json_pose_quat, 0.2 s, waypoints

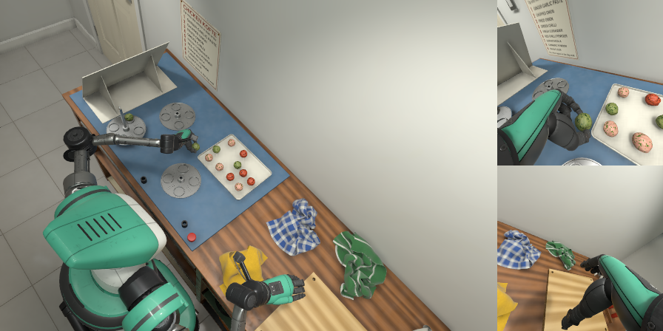R 378 -387 304, 21 -10 -97, 88 -41 24, 96, tips 15 -12 123, 21 106 124, 4 106 125, -13 107 122, -28 104 102. L 561 290 103, 35 -27 -90, -63 -78 -1, 19, tips 15 -23 124, 16 -69 125, 7 -45 63, -10 -43 56, -22 -42 51. Base. Camera 67 -382 1354, 42 31 -85, 74 -66 13
{"right": {"position": [0.378, -0.387, 0.304], "rotation": [0.102, 0.837, 0.534, 0.062], "gripper": 0.096, "thumb": [0.015, -0.012, 0.123], "index": [0.021, 0.106, 0.124], "middle": [0.004, 0.106, 0.125], "ring": [-0.013, 0.107, 0.122], "little": [-0.028, 0.104, 0.102]}, "left": {"position": [0.561, 0.290, 0.103], "rotation": [0.071, 0.919, -0.325, 0.213], "gripper": 0.019, "thumb": [0.015, -0.023, 0.124], "index": [0.016, -0.069, 0.125], "middle": [0.007, -0.045, 0.063], "ring": [-0.010, -0.043, 0.056], "little": [-0.022, -0.042, 0.051]}, "base": [0.000, 0.000, 0.000]}

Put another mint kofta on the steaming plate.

{"right": {"position": [0.378, -0.388, 0.304]}, "left": {"position": [0.517, 0.346, 0.099], "rotation": [0.061, 0.936, -0.273, 0.213], "gripper": 0.003, "thumb": [0.016, -0.033, 0.122], "index": [0.016, -0.059, 0.123], "middle": [0.007, -0.044, 0.063], "ring": [-0.010, -0.042, 0.057], "little": [-0.021, -0.042, 0.050]}}
